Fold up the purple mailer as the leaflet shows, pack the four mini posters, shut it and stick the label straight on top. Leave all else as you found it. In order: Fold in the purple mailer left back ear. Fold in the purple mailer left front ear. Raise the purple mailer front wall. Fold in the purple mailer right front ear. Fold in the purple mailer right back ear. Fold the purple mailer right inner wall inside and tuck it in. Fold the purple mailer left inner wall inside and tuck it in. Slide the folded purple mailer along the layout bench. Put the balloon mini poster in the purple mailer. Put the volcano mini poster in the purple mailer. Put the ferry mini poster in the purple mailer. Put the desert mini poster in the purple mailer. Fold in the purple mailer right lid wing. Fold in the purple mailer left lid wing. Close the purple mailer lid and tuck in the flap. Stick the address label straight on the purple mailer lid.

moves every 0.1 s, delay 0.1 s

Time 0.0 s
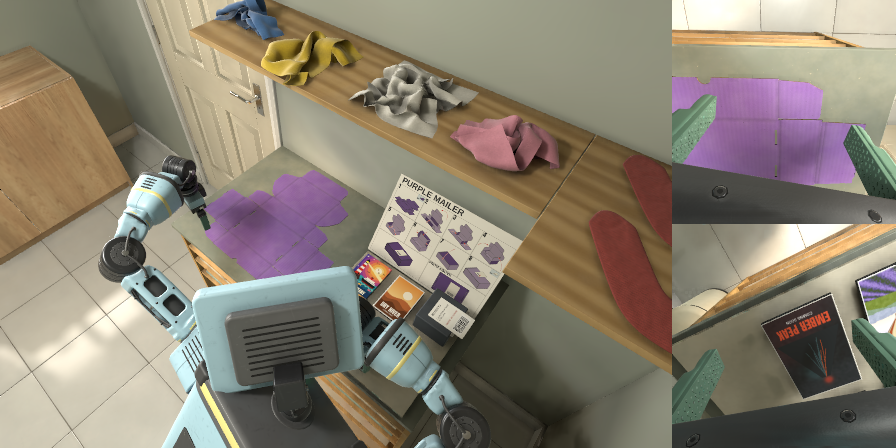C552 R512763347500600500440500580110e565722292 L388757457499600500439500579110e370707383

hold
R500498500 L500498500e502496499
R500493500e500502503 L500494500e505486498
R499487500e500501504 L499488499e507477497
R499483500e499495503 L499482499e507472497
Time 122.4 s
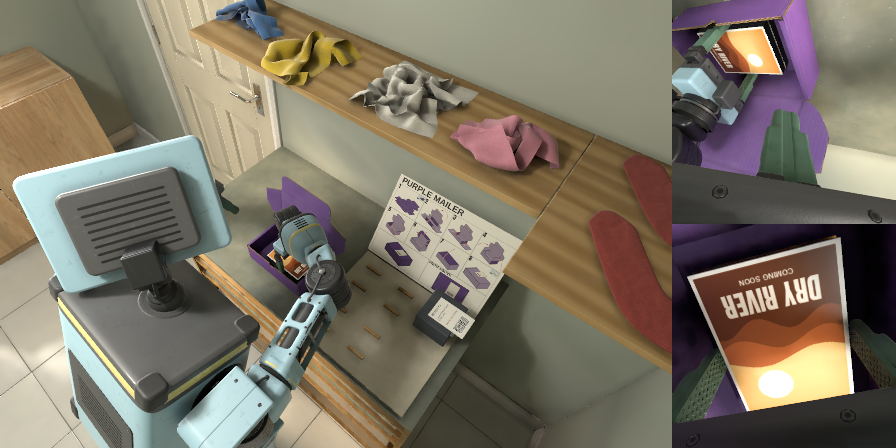C552 R466786435500600500434500425104e497711368 L422745454562579503468522592000e315723444

R499479499503500504500e512486493
R499467498505500507500e518481489
R500459496507501509493e525481483
R509457491508501510500e534481473
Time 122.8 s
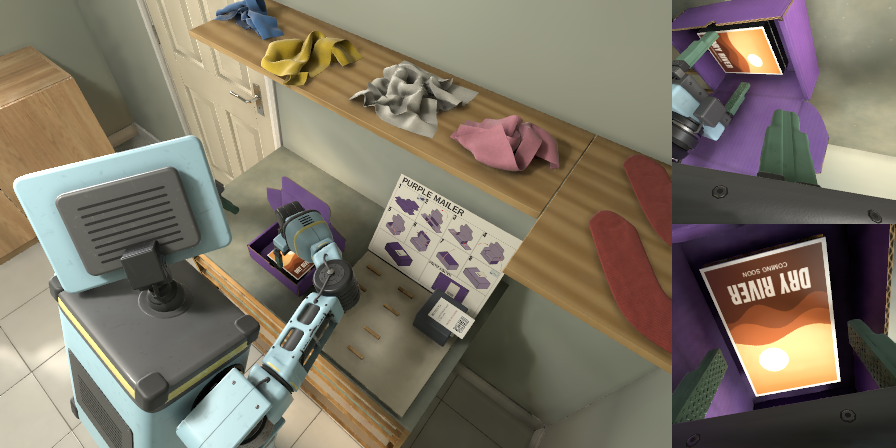C552 R466775435493600506434500425102e502706365 L422745454562579503468522592000e315723444

R520463484508500511490e541486464
R529470479508500511500e543494458
R534475476508500511489e541499454
R535478476508500511500e537503452
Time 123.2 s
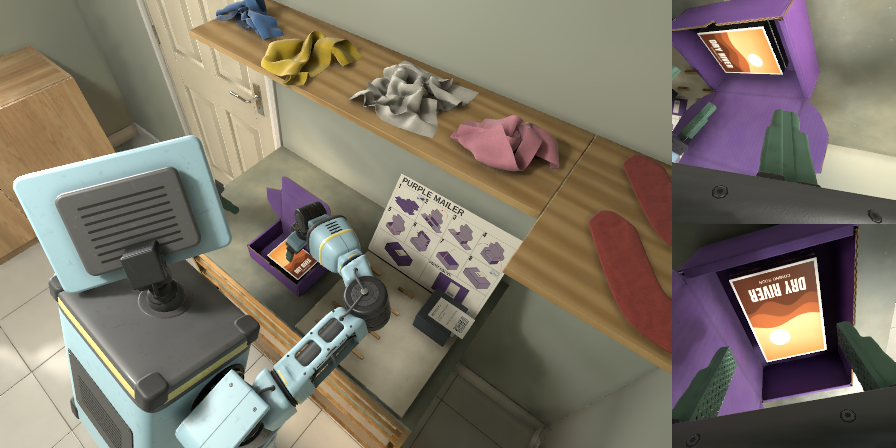C552 R475760427477595519433499426080e519700350 L423745454562579503468522592000e315723444

R536479477508500510490e532505451
R537478479507500510500
R537474483508500510490
R538473486508500511500
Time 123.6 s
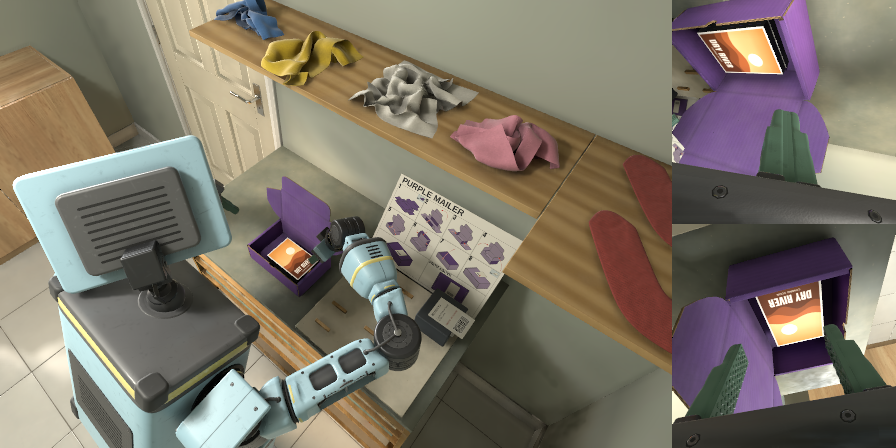C552 R492749417463588531433498425059e533702329 L422744454562579503468522592000e315723444

R538473491508500511494
R537478502508500510500e505507485
R533486511507500509500e501508498
R523494516505500507500e498509507
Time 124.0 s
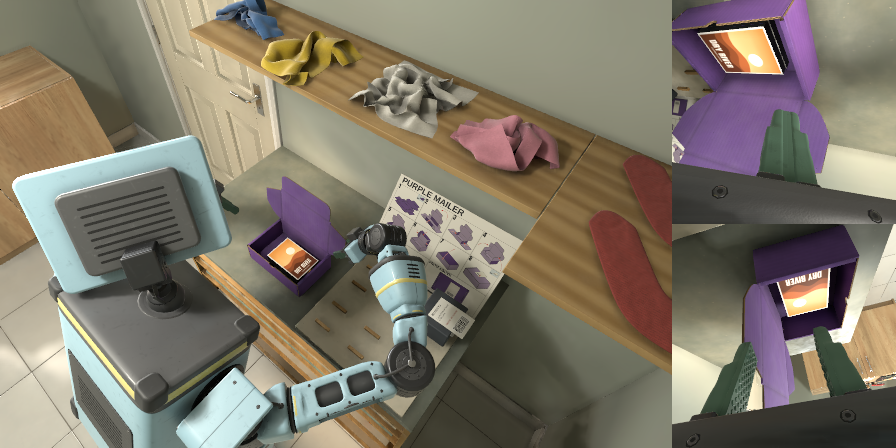C552 R508739415450576541434497425050e538706317 L423744453562579503468521592000e315723444

R513501515504501505500e498508510
R505501510
hold
R500499500500500500500
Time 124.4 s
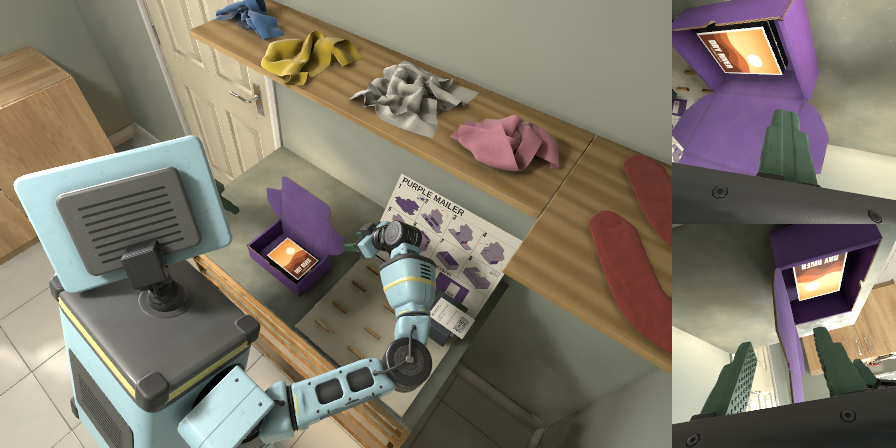C552 R513739420446571545434497425050e537709319 L423745454561579503468522592000e315723444

hold
hold
R497504506498500502496 L504497499
R494508511496500504494 L510492496500501500500
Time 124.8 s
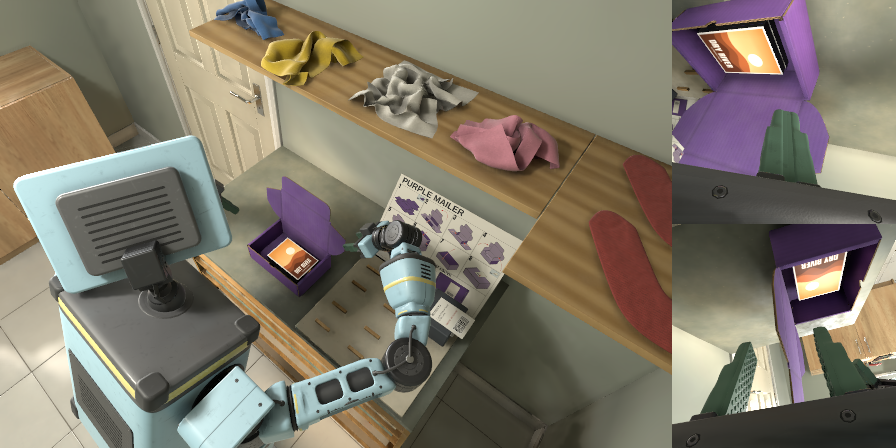C552 R513738421445571545434496425048e537709320 L423744453561579503468521592000e315723444

R492513513496500503500 L518486494500502500500
R490515512497500502500 L524481492500502500500
R488516511 L531476489500502499500
R488515509 L536472487500503499500
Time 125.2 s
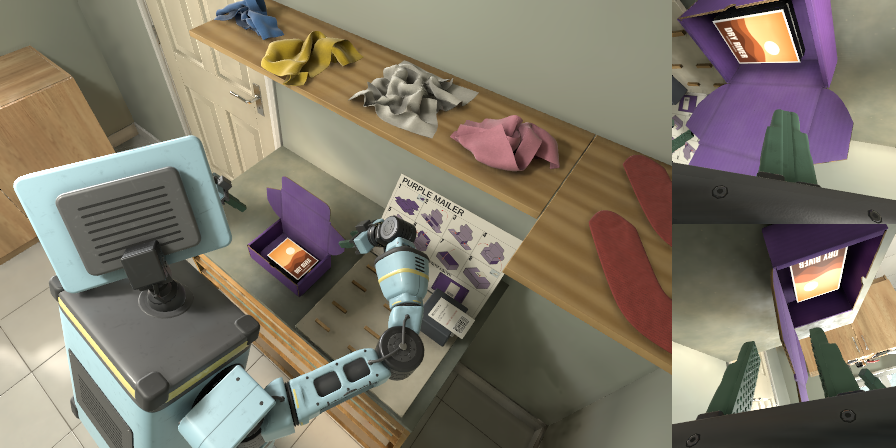C552 R509744426442570541434489426044e535711327 L431737450562579501470522593000e326728450

R489513508500500500500 L537470486500503499500
R491510506500500500460 L538471487501503499500
R495506503500500500460 L539473488501503499500
R499502501500500500462 L541475489500503500500
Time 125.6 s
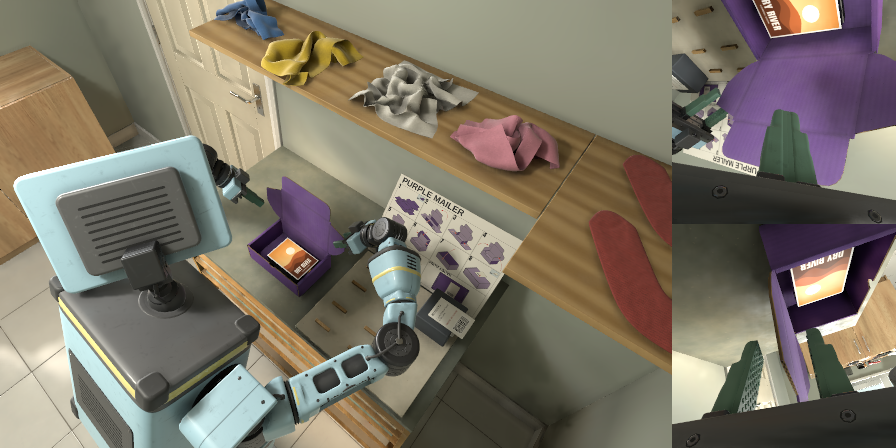C552 R505749429442571541434489426031e533714330 L448725445563578499475522594000e350729457

L543479493500503500500
R500499500 L546483497500503499500
R498499498502500499500 L547486499500503498500
R496499496504500497500e504496491 L546488499500503498500
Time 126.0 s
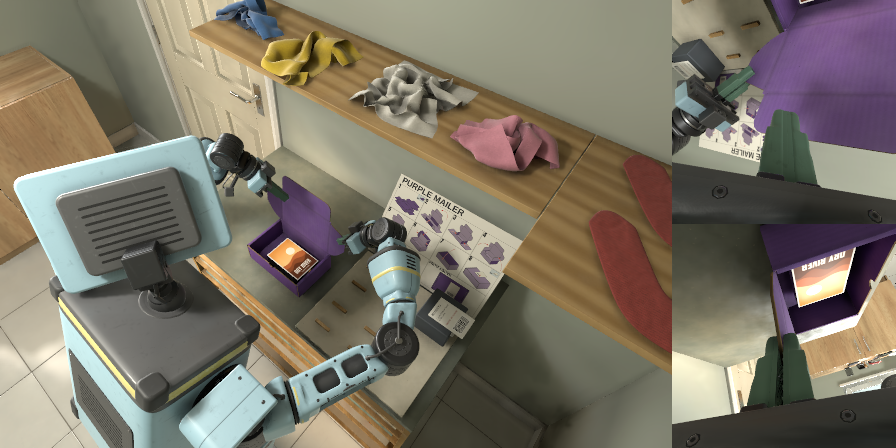C552 R505750429442571541434489426002e533715330 L468716442563578496480522595000e373723458

R495499494506500495500e506495487 L544494500
R494500493508499494500 L539500503501502499500
R493501492508499494500 L529506505
R493500493507500494500 L519508505500500499500
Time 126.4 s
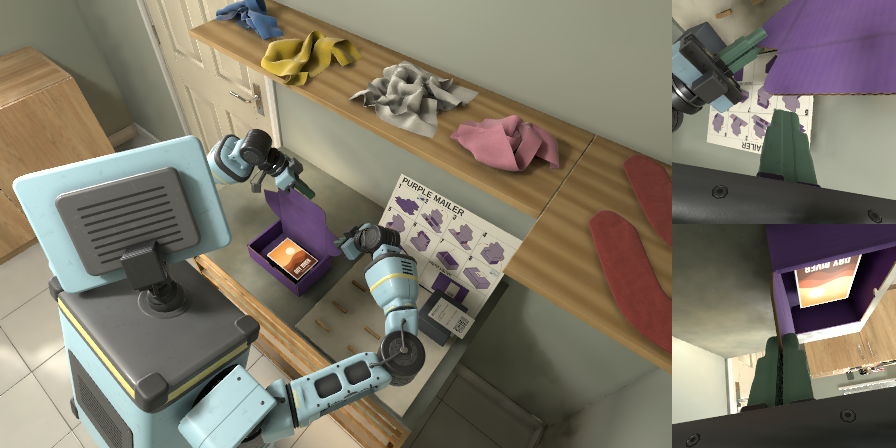C552 R503750427448571548434502425002e535714325 L486714443563577494483522596000e390719455

R495500495506500495500 L507514503
R497500496504499497500 L500519499
L494522495
L490522489
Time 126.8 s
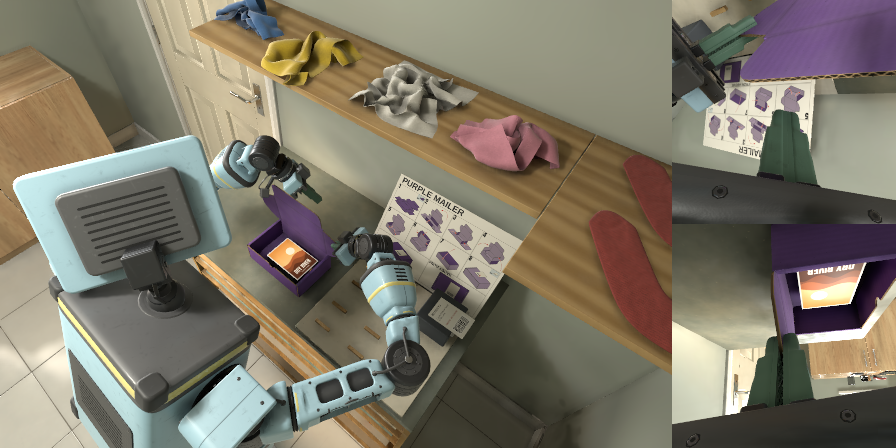C552 R501750425453570553434512425002e537713320 L489721443564577494483522596000e392722454

L484516482
L479511476e483508504
L479515476
L481523479
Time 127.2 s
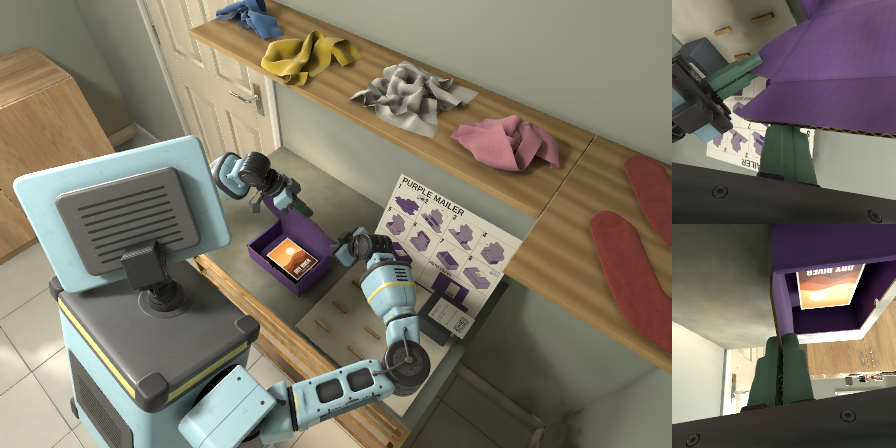C552 R501750424453570553436513425002e537713319 L482728435564576494483522596000e385727455

R501499501 L487532485
L494537493
L502538501
L507536508
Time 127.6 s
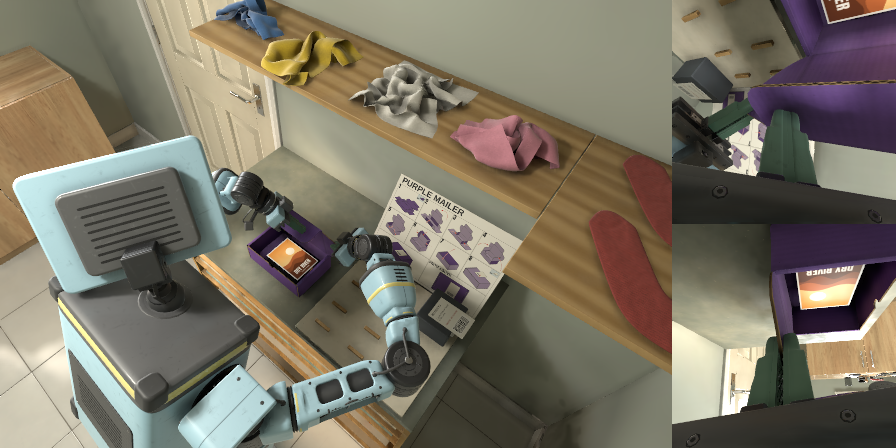C552 R500750424453570553436513425002e537713319 L477740430565576494483522596000e379735454

L510529511
L509522512500500502510
L502508506501502501507
L491494498501504500505
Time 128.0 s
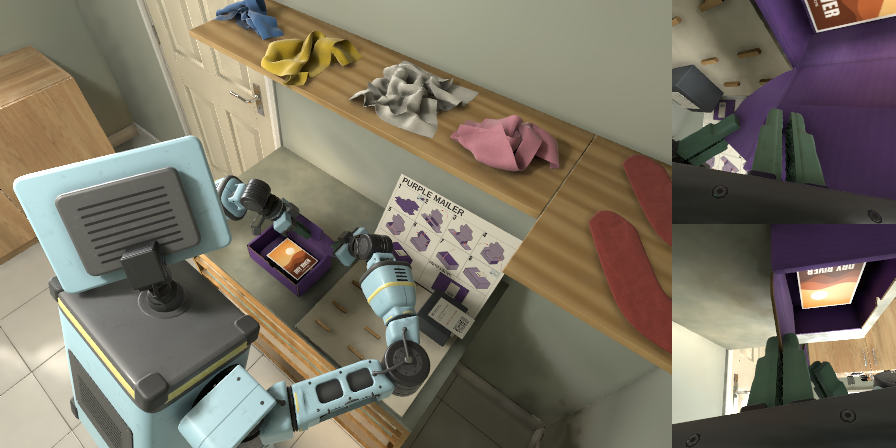C552 R501750425453570553434512426002e537713319 L481750433564576493484522596010e378740453

L479480493503508498500
L470472492504511497509
L463471497505513497500
L460474504505514497509
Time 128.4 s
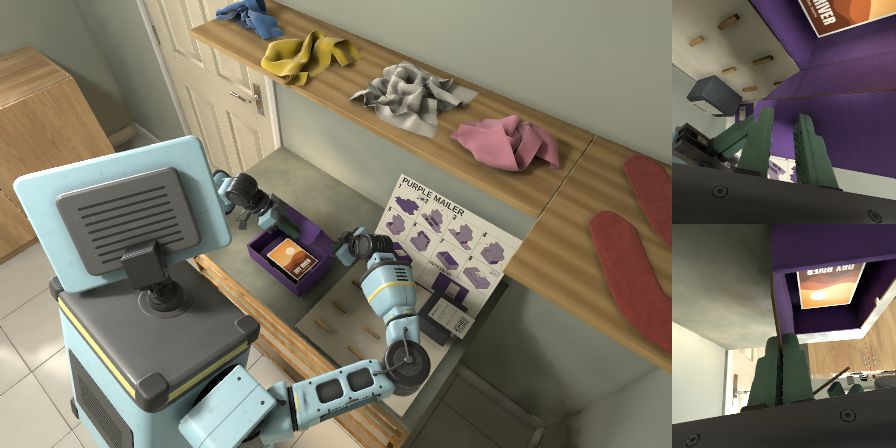C552 R501750425453570553435512425002e537713319 L470741430565575488498517598019e371738455

L459481515505514497500
L459488525505514497508
L460492531504514496500
L461495532504514496508
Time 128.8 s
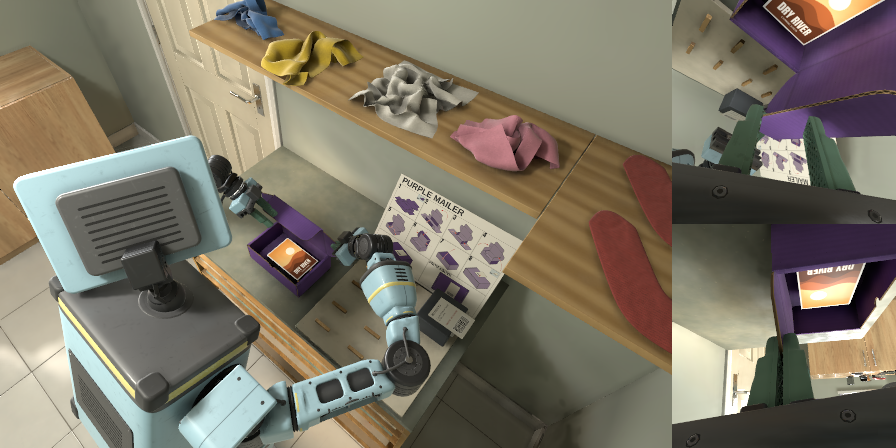C552 R501750425452570553435512425002e537713319 L452734438566573480519509598036e353734456

L461496532505513497500
L463496533505513497506
L469499536505514497500e479492495
L477503541505515497500
